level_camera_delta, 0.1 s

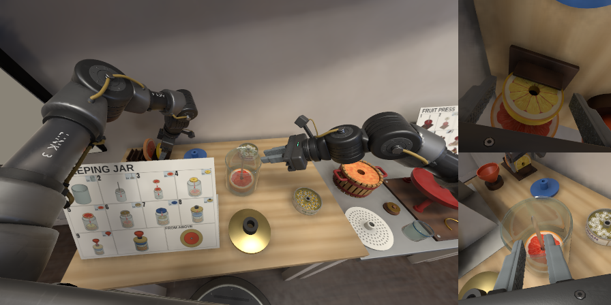R 122 378 358, -76 56 34, 41 1 91, 24. L -300 516 534, -50 86 11, 2 14 -99, 91. Base. Head 5 45. Camera 579, 0 71 70, 100 0 0

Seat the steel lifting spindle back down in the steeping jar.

R500500500 L494513501 B500500500
